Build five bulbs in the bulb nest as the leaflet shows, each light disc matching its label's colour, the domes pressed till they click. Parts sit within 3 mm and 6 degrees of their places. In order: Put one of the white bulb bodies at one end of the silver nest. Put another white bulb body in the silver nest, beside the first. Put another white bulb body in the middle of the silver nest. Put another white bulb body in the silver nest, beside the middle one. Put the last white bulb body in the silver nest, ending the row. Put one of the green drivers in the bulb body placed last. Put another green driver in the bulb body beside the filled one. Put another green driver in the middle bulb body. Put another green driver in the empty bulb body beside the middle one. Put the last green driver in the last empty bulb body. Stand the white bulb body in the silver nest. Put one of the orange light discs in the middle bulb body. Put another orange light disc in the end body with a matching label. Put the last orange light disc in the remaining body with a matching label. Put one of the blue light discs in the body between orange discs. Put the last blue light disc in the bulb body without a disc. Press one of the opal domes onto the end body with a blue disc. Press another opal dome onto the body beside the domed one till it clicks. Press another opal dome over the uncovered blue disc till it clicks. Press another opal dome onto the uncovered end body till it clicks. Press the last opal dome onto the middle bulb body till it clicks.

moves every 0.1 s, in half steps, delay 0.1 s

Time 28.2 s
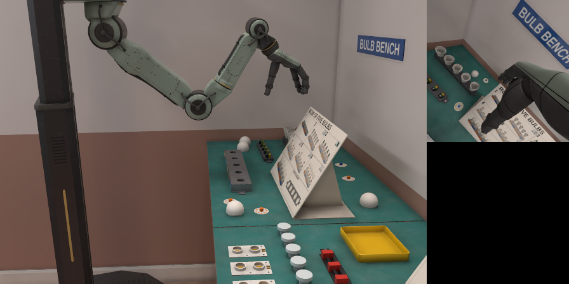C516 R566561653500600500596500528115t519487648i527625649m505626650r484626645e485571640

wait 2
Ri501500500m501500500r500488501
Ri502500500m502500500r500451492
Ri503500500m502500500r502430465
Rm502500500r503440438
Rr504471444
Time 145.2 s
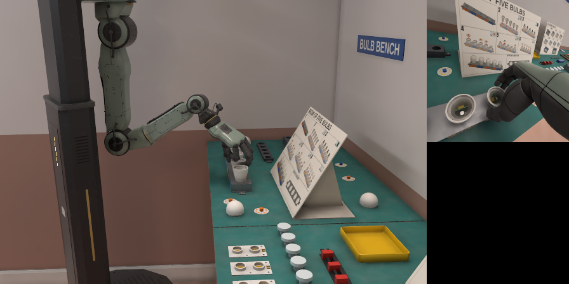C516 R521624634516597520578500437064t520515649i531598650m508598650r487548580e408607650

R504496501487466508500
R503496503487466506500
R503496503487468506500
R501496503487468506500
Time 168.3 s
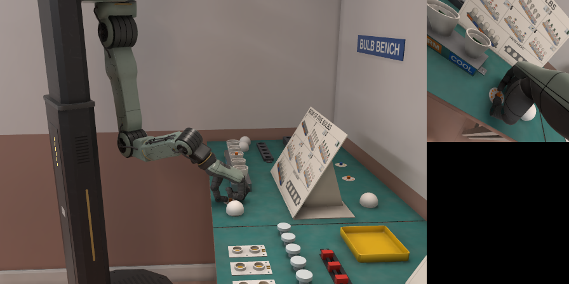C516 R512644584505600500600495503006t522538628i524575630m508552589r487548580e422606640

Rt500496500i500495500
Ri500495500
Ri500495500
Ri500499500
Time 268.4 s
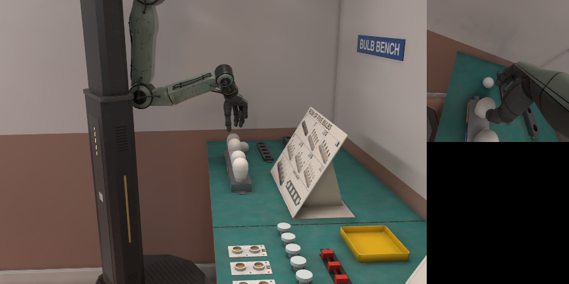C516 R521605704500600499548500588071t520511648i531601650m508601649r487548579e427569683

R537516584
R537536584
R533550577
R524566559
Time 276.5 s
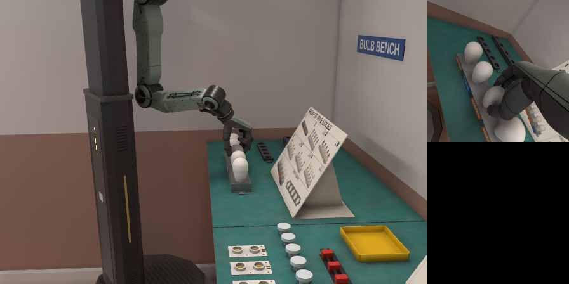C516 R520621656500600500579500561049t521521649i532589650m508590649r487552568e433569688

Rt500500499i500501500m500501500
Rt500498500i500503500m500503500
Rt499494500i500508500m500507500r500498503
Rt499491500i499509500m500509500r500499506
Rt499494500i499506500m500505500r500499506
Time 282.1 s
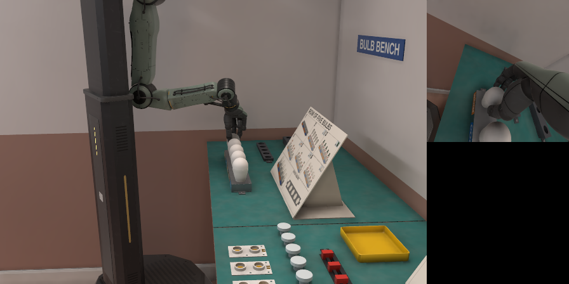C516 R519619698500600500541500591051t520521649i531590650m508591650r487551568e427569684

Rt500497500i500503500m500503500
Rt500493500i499508500m500507500r500499503
Rt500492500i499509500m500508500r500499506
Rt500495500i500506500m500505500r500499506
Rt500499500i500501500r500499507
Rr500499506
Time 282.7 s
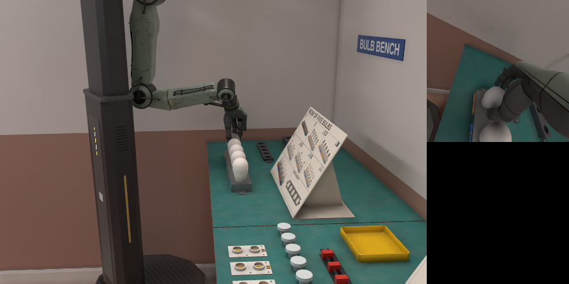C516 R519620698500600500541500591066t520513649i531599650m508599650r487550573e427569684

R500496500
R500478500r500499502
R500454500t500498500i500502500m500501500
R504430499t500495500i500505500m500505500
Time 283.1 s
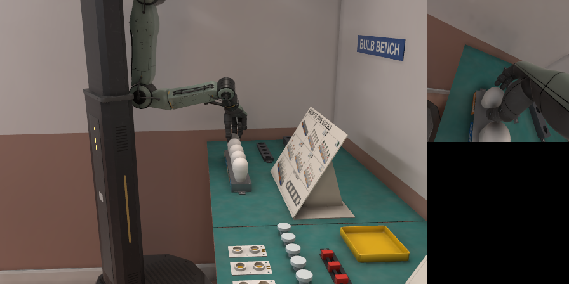C516 R519618698500600500542500591065t520514649i531598650m508599650r487549579e427569684

R508416501t500492500i500508500m500508500
R518412502t500489500i500510500m500510500
R527416501t500489500i500511500m500511500
R525436500t500490500i500510500m500510500
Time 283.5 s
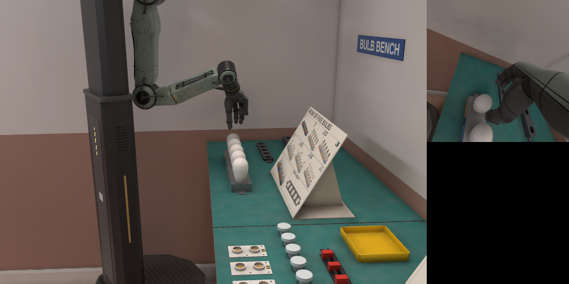C516 R521600698501600500542500591081t520506649i531606650m508606650r487548579e433569683

R519456500
R510478501
Rt500499500
R498500499
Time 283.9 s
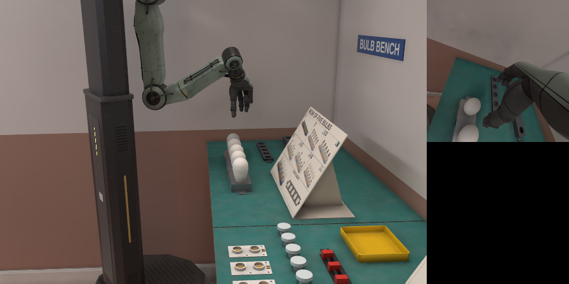C516 R526590698500600500541500591100t520496649i531616650m508616650r487548579e441570681

hold
hold
hold
hold
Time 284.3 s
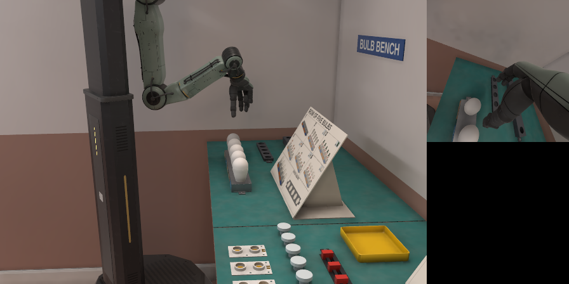C516 R526590698500600500541500591101t520496649i531616650m508616650r487548579e441570681

hold
hold
hold
hold
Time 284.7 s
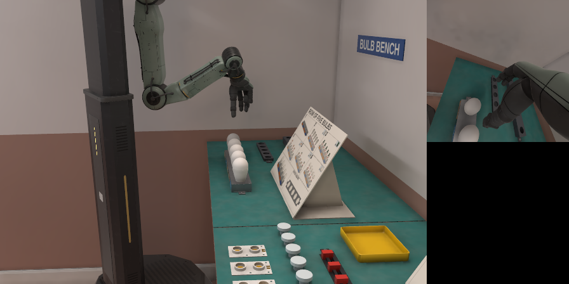C516 R526590698500600500541500591101t520496649i531616650m508616650r487548579e441570681

hold
hold
hold
hold
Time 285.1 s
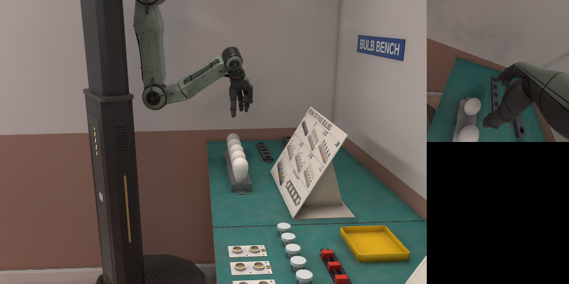C516 R526590698500600500541500591101t520496649i531616650m508616650r487548579e441570681

done
